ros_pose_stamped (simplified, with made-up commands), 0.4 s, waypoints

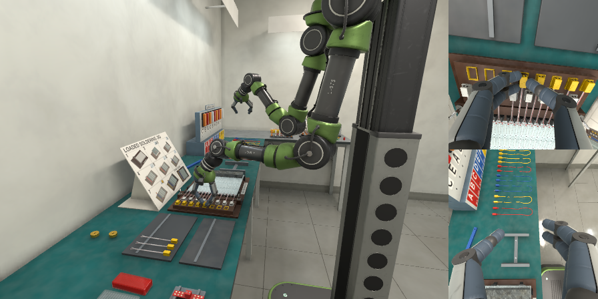R 446 -562 370, -1 -63 -78, -100 -7 7, 62, tips 0 -40 146, 12 39 146, -12 39 147. L 515 63 49, 0 0 -100, 100 2 0, 7, tips 0 13 144, 12 -11 146, -12 -12 146. Base. Camera 258 905 481, 20 -95 -24, -98 -20 0
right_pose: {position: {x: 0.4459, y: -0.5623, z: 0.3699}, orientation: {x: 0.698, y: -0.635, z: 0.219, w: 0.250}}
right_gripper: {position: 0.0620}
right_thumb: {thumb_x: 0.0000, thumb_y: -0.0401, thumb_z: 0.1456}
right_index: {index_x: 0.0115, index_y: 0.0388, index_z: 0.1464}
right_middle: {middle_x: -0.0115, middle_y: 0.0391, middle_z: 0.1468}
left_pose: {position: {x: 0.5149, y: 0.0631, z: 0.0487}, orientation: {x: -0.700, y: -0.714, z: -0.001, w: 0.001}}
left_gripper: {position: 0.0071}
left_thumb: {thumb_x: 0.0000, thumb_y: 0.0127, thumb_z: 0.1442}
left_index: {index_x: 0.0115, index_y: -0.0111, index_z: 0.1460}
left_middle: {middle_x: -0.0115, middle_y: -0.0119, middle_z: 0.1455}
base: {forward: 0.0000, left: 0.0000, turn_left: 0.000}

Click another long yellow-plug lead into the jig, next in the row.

right_pose: {position: {x: 0.4457, y: -0.5622, z: 0.3700}, orientation: {x: 0.698, y: -0.635, z: 0.219, w: 0.250}}
right_gripper: {position: 0.0622}
right_thumb: {thumb_x: 0.0000, thumb_y: -0.0404, thumb_z: 0.1451}
right_index: {index_x: 0.0115, index_y: 0.0392, index_z: 0.1464}
left_pose: {position: {x: 0.5145, y: 0.0630, z: 0.0410}, orientation: {x: -0.700, y: -0.715, z: -0.002, w: 0.000}}
left_gripper: {position: 0.0000}
left_thumb: {thumb_x: 0.0000, thumb_y: 0.0047, thumb_z: 0.1407}
left_index: {index_x: 0.0115, index_y: -0.0040, index_z: 0.1431}
left_middle: {middle_x: -0.0115, middle_y: -0.0058, middle_z: 0.1431}
base: {forward: -0.0001, left: 0.0000, turn_left: 0.000}
